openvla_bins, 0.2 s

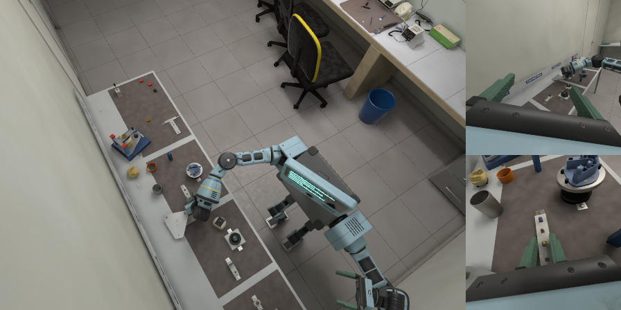R -253 249 1708, -43 -29 86, 85 -45 27, 24. L 419 521 1149, -97 -22 14, 25 -65 72, 110. Base. Camera 2513, 4 -46 -89

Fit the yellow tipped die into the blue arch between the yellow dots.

128 129 128 128 128 128 56 128 128 128 128 128 128 255 128 128 128
